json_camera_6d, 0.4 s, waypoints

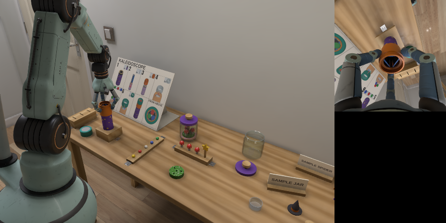R -286 -23 1215, 0 87 50, -99 -6 11, 49, tips 0 -30 145, 30 17 145, -28 18 145. Base. Camera 745, -2 -87 -50
{"arm": {"position": [-0.286, -0.023, 1.215], "rotation": [-0.122, 0.493, -0.862, -0.992, -0.060, 0.107], "gripper": 0.049, "thumb": [0.000, -0.030, 0.145], "index": [0.030, 0.017, 0.145], "middle": [-0.028, 0.018, 0.145]}, "base": [0.000, 0.000, 0.000]}

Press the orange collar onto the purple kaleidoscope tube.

{"arm": {"position": [-0.286, -0.021, 1.216], "rotation": [-0.122, 0.491, -0.863, -0.992, -0.061, 0.106], "gripper": 0.035, "thumb": [0.000, -0.021, 0.141], "index": [0.017, 0.010, 0.140], "middle": [-0.016, 0.011, 0.140]}, "base": [0.000, 0.000, 0.000]}
